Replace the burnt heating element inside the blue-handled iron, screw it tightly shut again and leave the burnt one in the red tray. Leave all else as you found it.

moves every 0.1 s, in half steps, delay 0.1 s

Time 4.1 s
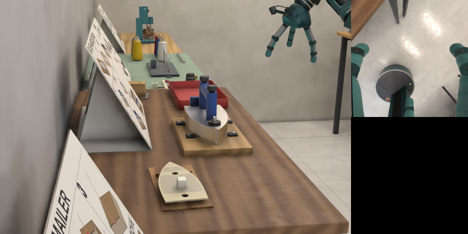C517 R594574673493598519593500536148t500416653i573542653m427542653e641546615

hold
R500494500
R500480500e500482500
R500464500e500464500
R500454500e500456500
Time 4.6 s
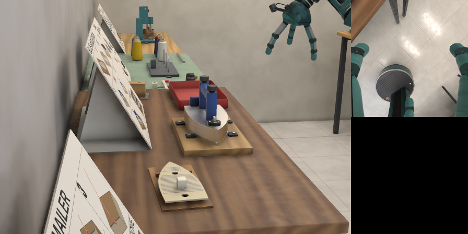C517 R594571673493598519593500536148t500416653i573542653m427542653e641544615

R500456498e500458500
R500464500e500460498
R500480500e502474498
hold
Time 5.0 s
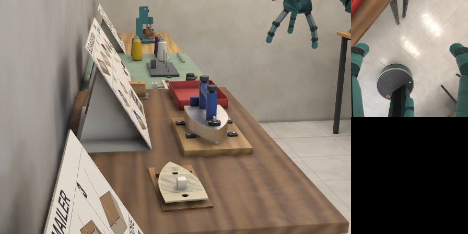C517 R594562673493598519593500536148t500416653i573542653m427542653e641535615

hold
hold
hold
B502500500
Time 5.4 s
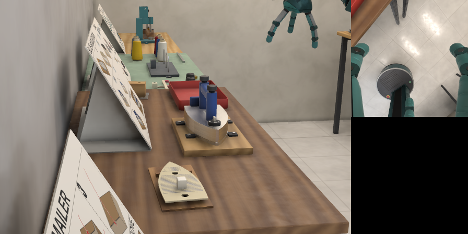C517 R594562673493598519593500536148t500416653i573542653m427542653e641534615

B511500500
B525500500
B539500500
B546500501
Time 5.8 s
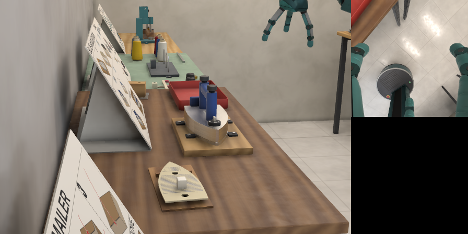C517 R588562673492598519593501536148t500416653i573542653m427542653e636534615

B544500501
B534500500
R510496499 B519500500
hold
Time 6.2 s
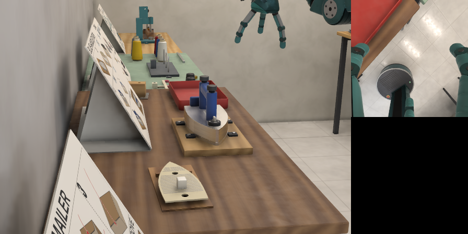C517 R567563675493598519593499537148t500416653i573542653m427542653e618534617

hold
hold
hold
hold
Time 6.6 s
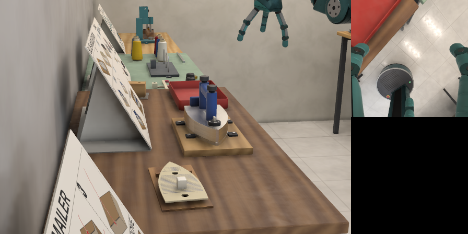C517 R570562675492598519593500537148t500416653i573542653m427542653e617534617

hold
hold
hold
R499498488507498505500t500503500i497498500m503498500
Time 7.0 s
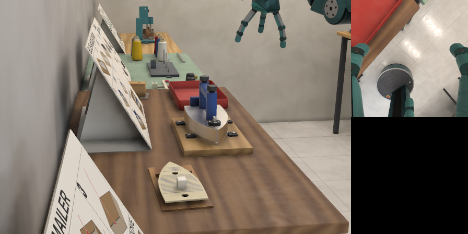C517 R569563675493598519593500537148t500416653i573542653m427542653e617534617

R486502475515496513500t500509500i493496500m507496500
R472506454526494524500t500512500i490494500m510494500
R462506433537490533500t500510500i491495500m509495500
R456506414542486542500t500507500i491495500m509495500
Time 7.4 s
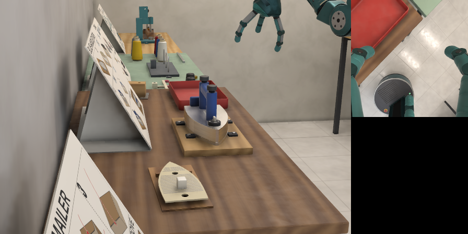C517 R564563668479592533591506540130t500427653i564537653m436537653e619541609

R451506402543482546500t500505500i491495500m509495500
R446506399536482545500t500505500i491495500m509495500
R442508399528480540500t500506500i491495500m509495500
R440508401513480529500t500507500i490494500m510495500
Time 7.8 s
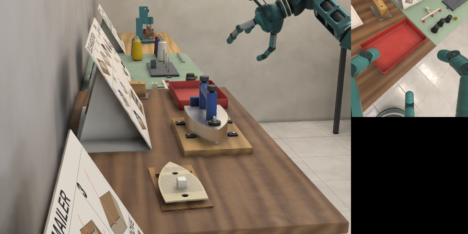C517 R552563648447567552581520555108t500434653i553531653m447530653e631555582

R441506403501478516500t500508500i490494500m510494500
R439504405490478499500t500508500i490494500m510494500
R439504405480478484500t500508500i490494500m510494500
R437502405473478468500t500508500i490494500m510494500
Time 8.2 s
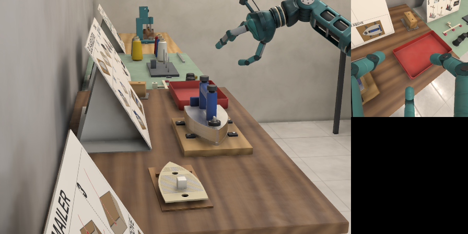C517 R538564626436564542570527567083t500444653i541524653m459524653e634557572

R435502404468480455500t500508500i495497500m505497500
R435502408466482441500t500511500i495497500m505497500
R438502413467484431500t500512500
R445498423474488434500t500504499i494496498m506496498
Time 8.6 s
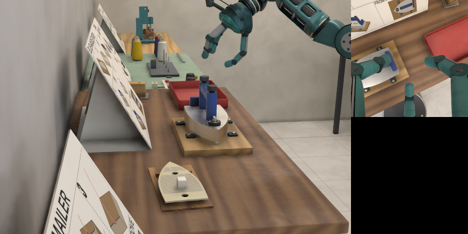C517 R525566604461591516568517571063t500456653i533519653m467519653e614551580

R456498438479490444500t500515496i479488492m521488492
R472498456486494461500t500502500i499499500m502499500
R486498475492496477500t500513497i490494496m510494496
R495498490t500497501i511506503m489506503
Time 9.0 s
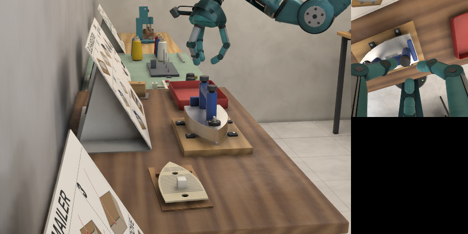C517 R517566592497600501567501574040t500466651i522513650m478513650e589535584

R498498498
R500502500500500500500t500494502
R500502500
hold
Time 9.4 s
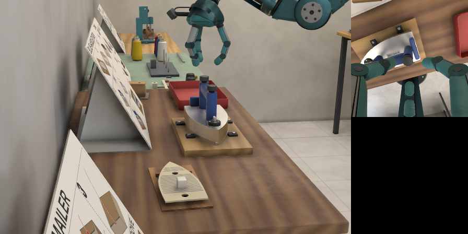C517 R517566591500600500567500575053t500465652i530517652m470517652e586533584

hold
R504508502
R506518503
R506534503
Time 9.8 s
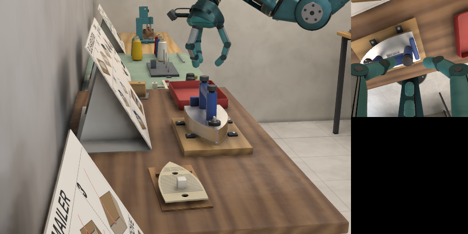C517 R517567591500600500567500575055t500464652i531518652m469518652e587533584

R507544505
R509542507
R509532509
R509520511
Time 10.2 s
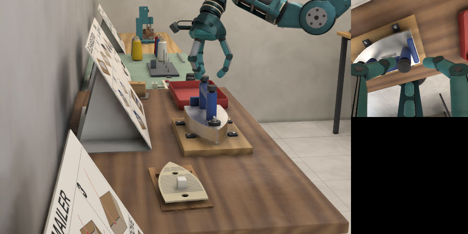C517 R519576593500600500567500575055t500464652i531518652m469518652e590536583

R511510511
R511504511
R509502509
Rt500505499
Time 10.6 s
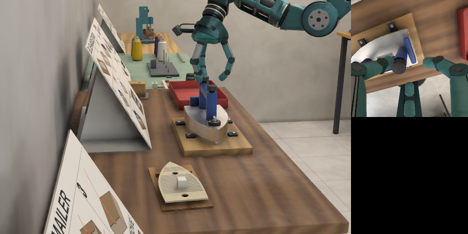C517 R520578594499600500567500575058t500459653i531518652m469518652e592537584

Rt500507499
Rt500508499
Rt500509498
R506504503t500510498
R510504503t500511498
R516502500500500498500t500511498
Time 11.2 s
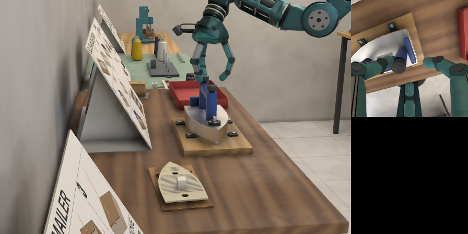C517 R520578594499600500567501575058t500460653i531518652m469518652e592538584

R520502502t500512498
R522504504t500513498
R523504510t500514497
R520502516t500514497
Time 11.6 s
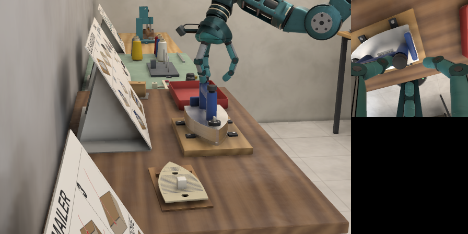C517 R523578593499600499566501575057t500460653i531518652m469518652e594539583

R512502523t500514497
R506502526t500513497
R498502526
R492500523t500503499
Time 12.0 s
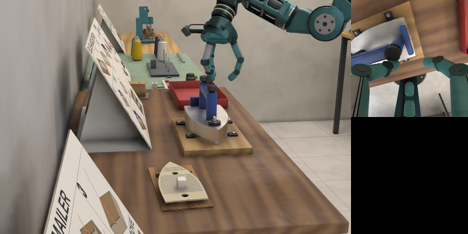C517 R527578596500600500566500575048t500474650i531518652m469518652e596540584

R491500515t500497501
R493500509t500495501
R490498505t500492502
R486500505t500490502
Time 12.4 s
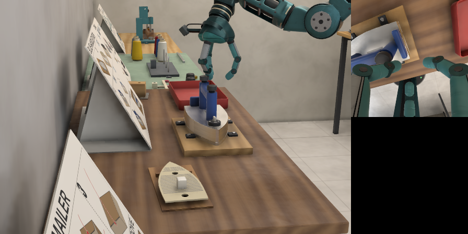C517 R525578600500600500567500575048t500474650i531518652m469518652e595539586

R484502501t500489503
R480502498t500488503
R479502492t500487503
R483502486t500486503
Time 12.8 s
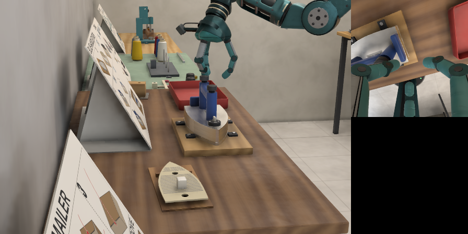C517 R522578601500600500567500574050t500471651i531518652m469518652e592537587

R488502479t500485503
R494504474t500485503
R500502474t500488502
R506502475
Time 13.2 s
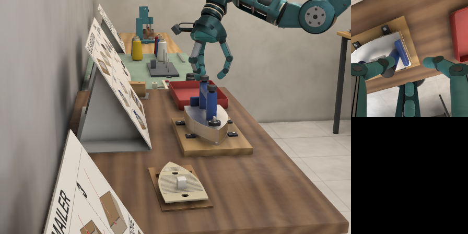C517 R519578599499600500567501574058t500459653i531518652m469518652e591536586

R510502479t500498500
R511500487t500503500
R511500493t500506499
R512500495t500508499
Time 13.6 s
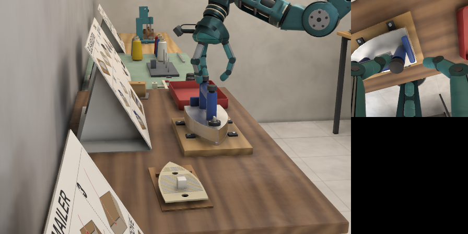C517 R521578595500600500567500575061t500455654i531518652m469518652e592538584

R514500497t500509499
R516500500t500511498
R519500506t500512498
R517500510t500513498
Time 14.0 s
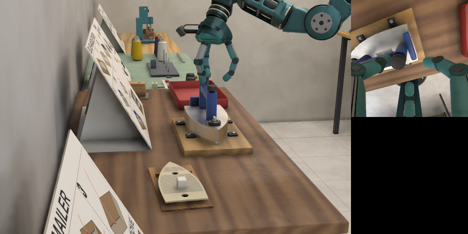C517 R523578594500600500566500575060t500457654i531518652m469518652e594539583

R514500517t500514497
R508500523t500514497
R503500528t500513497
R495498529t500511497
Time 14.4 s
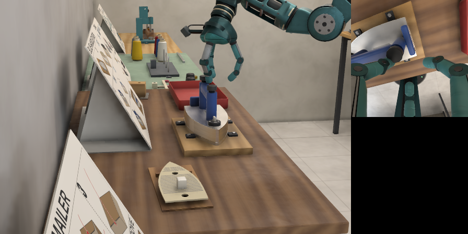C517 R527578595500600499566500576054t500465652i531518652m469518652e595540584

R487498527
R484500520t500501500
R487502509t500497501
R488500503t500494502
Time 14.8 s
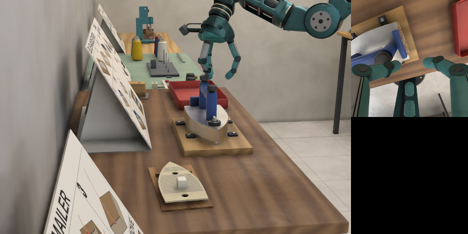C517 R525578600500600500567500575048t500474650i531518652m469518652e594539586

R488500499t500492502
R484500498t500490503
R481500494t500488503
R483502488t500487503
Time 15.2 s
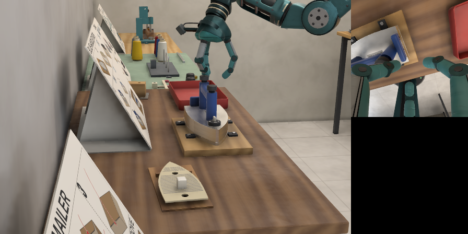C517 R523577601500600500567500574049t500473650i531518652m469518652e592537587

R486502481t500486503
R492502477t500485503
R499502472t500485503
R505502471t500488502
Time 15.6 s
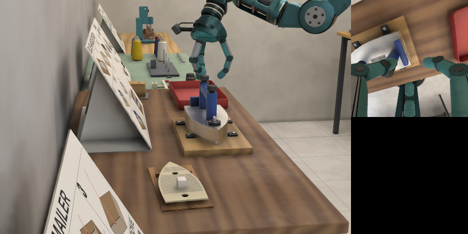C517 R519577600499600500567500574055t500464652i531518652m469518652e591536586

R512504477
R513502485t500499500
Rt500503500
Rt500505500
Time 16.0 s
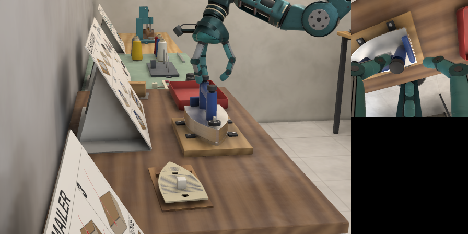C517 R521578595500600500567500575061t500455654i531518652m469518652e592537584

Rt500506500
Rt500508499
Rt500509499
R506498501t500509498
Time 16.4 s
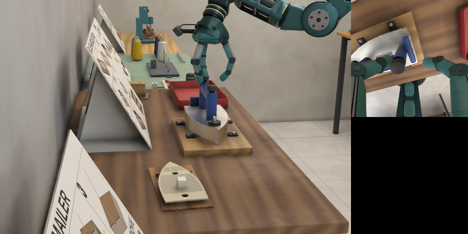C517 R521578595500600500566500575059t500457654i531518652m469518652e592538584

R512498499t500510498
R516500500t500511498
R520500504t500512497
R521500508t500513497
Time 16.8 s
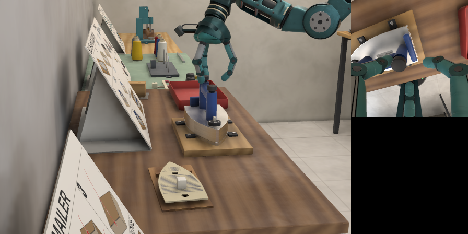C517 R522578594499600500566500575059t500458654i531518652m469518652e593539584

R519500514t500514497
R514498521t500514497
R508498525t500514496
R501500528t500513496
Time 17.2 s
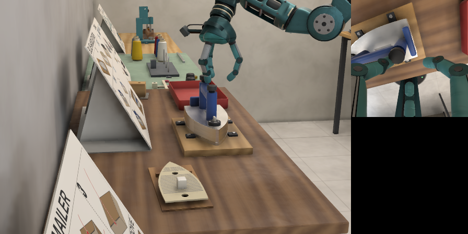C517 R526578594500600499566500576056t500463653i531518652m469518652e595540584

R494498527t500509497
R488498523t500503499
R489502515t500497501
R489500509t500493502
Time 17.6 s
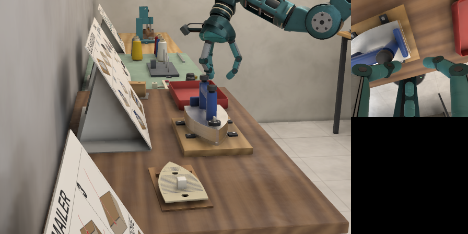C517 R526578599500600500566500575048t500475649i531518652m469518652e595539586

R488498503t500491503
R486500499t500490503
R484502498t500489503
R481502492t500487503
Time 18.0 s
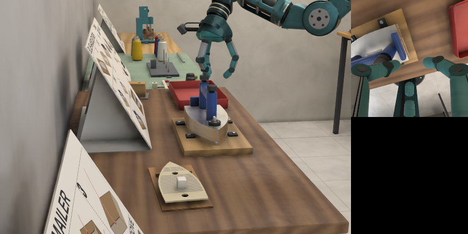C517 R524577601500600500567500574049t500473650i531518652m469518652e593537587

R483502486t500486503
R486502481t500485503
R492502475t500485503
R500502474t500487503
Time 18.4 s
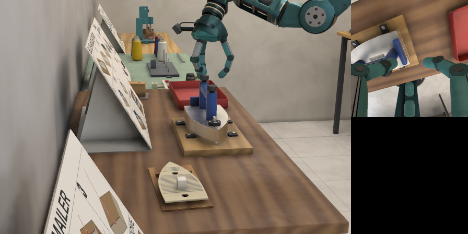C517 R520577600499600500567500574054t500465652i531518652m469518652e591536587

R506502473
R510502479t500497501
R511500487t500502500
R511500493t500507498
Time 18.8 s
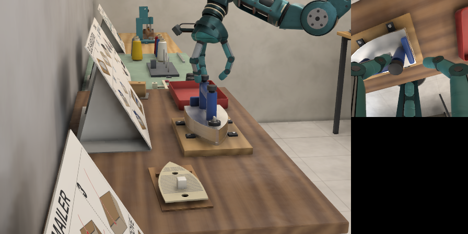C517 R521577595500600500567500574061t500454654i531518652m469518652e591537585

R512500495t500509498
R514502499t500511498
R516500500t500511498
R519500506t500512497
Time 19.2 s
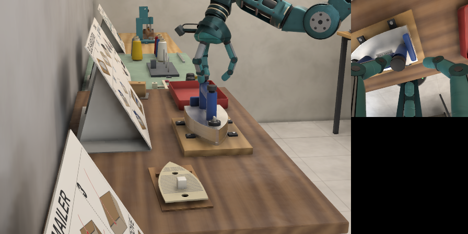C517 R522578594499600500566500575060t500457654i531518652m469518652e593539584

R519500512t500513497
R514500517t500514497
R508498523t500514497
R503498528t500514497
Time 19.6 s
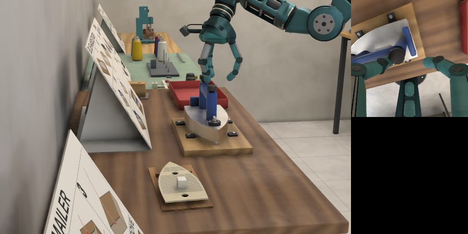C517 R526578594500600499566500575057t500461653i531518652m469518652e595540584

R495498531
R486498525
R487502515t500499500
R489500509t500496501
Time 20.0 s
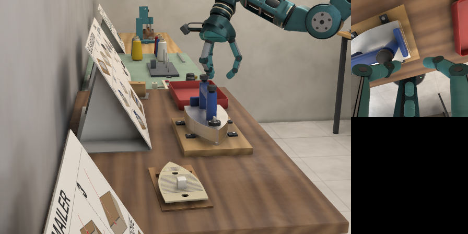C517 R526577599500600500566500575048t500475650i531518652m469518652e595539586

R488500505t500494502
R488500499t500492503
R486500497t500490503
R481502494t500488503
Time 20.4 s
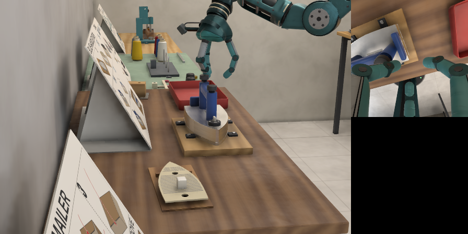C517 R524577601500600500567500574049t500474650i531518652m469518652e593537587

R481502488t500487503
R486502481t500486503
R492502477t500485503
R497502472t500485503
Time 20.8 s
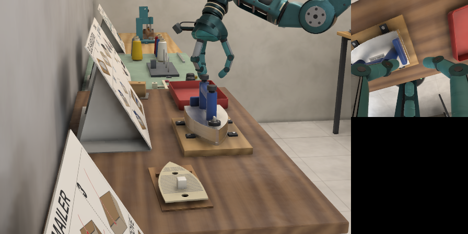C517 R520577600499600500567500574052t500469651i531518652m469518652e591536587

R504502474t500488502
R512504477
R513500485t500499500
R507500493t500503500
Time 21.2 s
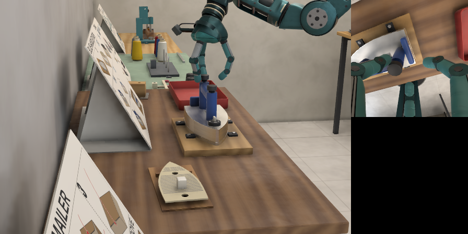C517 R521577596500600500567500574061t500454654i531518652m469518652e591537585

Rt500505499
Rt500507499
Rt500508499
Rt500509499
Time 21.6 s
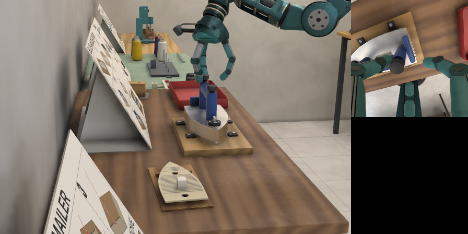C517 R521577595500600500566500575060t500457654i531518652m469518652e592538584

R506498501t500509498
R512500499t500510498
R518500500t500511498
R520498502t500512498
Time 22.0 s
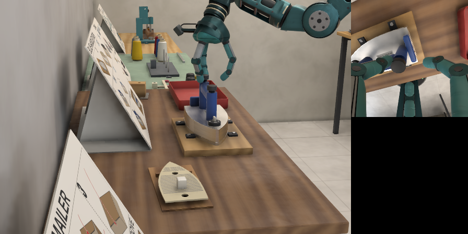C517 R522577594499600500566500575059t500458653i531518652m469518652e592538584

R521500508t500513497
R519500514t500514497
R514500519t500514497
R508500523t500514497
